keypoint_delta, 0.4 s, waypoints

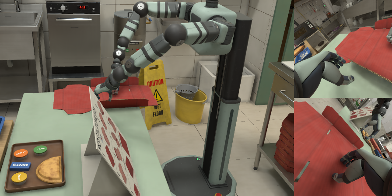R -128 799 1704, -1 100 -1, -15 -1 -99, 41, tips 13 12 105, 18 65 106, 4 66 105, -10 66 102. L -171 731 1467, 6 95 31, 98 0 -18, 43, tips 13 -11 105, 18 -67 105, 3 -67 105, -11 -68 102. Base. Camera 1674, 2 44 90, 100 -5 0

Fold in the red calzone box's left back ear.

R501511501498499486502500516t499506500i500502500r500500500 L496555507505500500497500502t500500500i500500500m500501500r500500500 B500500500
